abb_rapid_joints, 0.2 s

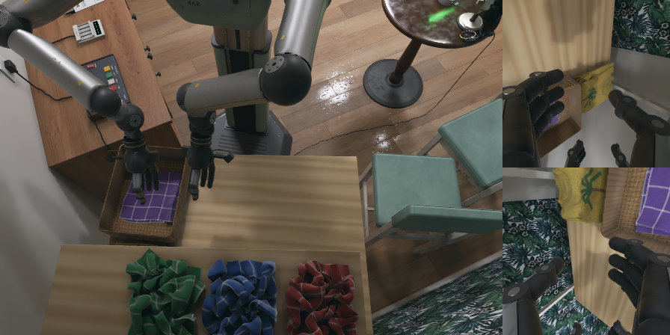R joints 87 44 -112 115 -39 -43 -49, 594 -139 1025, 63 16 -76, -74 -19 -65, 56, tips 0 -38 145, 23 36 146, 0 36 146, -23 36 146. L joints 99 4 -124 109 -66 -40 17, 549 15 1020, 64 1 -77, 77 1 64, 56, tips 0 38 145, 23 -36 146, 0 -36 147, -23 -36 147. Torso joints 882. Base. Camera 842 261 2008, -36 -10 -93, -20 98 -3
T_ROB_R: MoveAbsJ [87.3,44.2,-111.7,115.4,-39.0,-42.9,-49.5], vmax, fine, tool0;
T_ROB_R: g_MoveTo 55.8;
T_ROB_R: Set_thumb [0.0,-37.6,144.9];
T_ROB_R: Set_index [23.0,35.8,146.5];
T_ROB_R: Set_middle [0.0,35.9,146.4];
T_ROB_R: Set_ring [-23.0,35.8,146.4];
T_ROB_L: MoveAbsJ [99.4,3.7,-124.1,109.3,-66.1,-40.4,16.9], vmax, fine, tool0;
T_ROB_L: g_MoveTo 55.6;
T_ROB_L: Set_thumb [0.0,37.7,145.2];
T_ROB_L: Set_index [23.0,-35.7,146.4];
T_ROB_L: Set_middle [0.0,-35.6,146.6];
T_ROB_L: Set_ring [-23.0,-35.7,146.5];
Set_torso [882.1];
Set_base [0.0,0.0,0.0];

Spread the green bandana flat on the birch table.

T_ROB_R: MoveAbsJ [87.5,43.1,-110.3,113.9,-35.1,-45.0,-50.7], vmax, fine, tool0;
T_ROB_R: g_MoveTo 56.2;
T_ROB_R: Set_thumb [0.0,-37.3,145.0];
T_ROB_R: Set_index [23.0,35.3,146.5];
T_ROB_R: Set_middle [0.0,35.5,146.4];
T_ROB_R: Set_ring [-23.0,35.6,146.4];
T_ROB_L: MoveAbsJ [101.9,7.7,-125.3,110.3,-61.4,-44.4,12.2], vmax, fine, tool0;
T_ROB_L: g_MoveTo 56.3;
T_ROB_L: Set_thumb [0.0,38.1,145.3];
T_ROB_L: Set_index [23.0,-35.3,146.5];
T_ROB_L: Set_ring [-23.0,-35.3,146.6];
Set_base [0.1,0.0,0.0];
